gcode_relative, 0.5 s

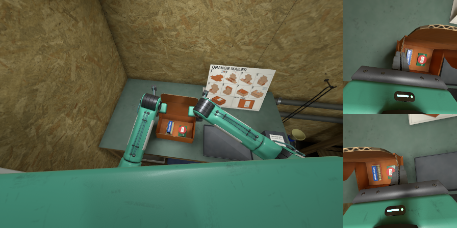R 525 -171 192, 41 -7 -91, -16 -99 0, 2. L 565 45 195, 41 -9 -91, -22 -97 0, 2. Base. Head -3 58. Camera 125 -5 851, 53 -3 -85, -5 -100 0

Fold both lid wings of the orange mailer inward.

T1 G91 G1 X-40.1 Y12.3 Z-35.2 A-2.2 B-24.8 C-5.5 S0.0
T2 G91 G1 X-41.2 Y4.5 Z-36.8 A-7.8 B-23.7 C7.8 S0.3
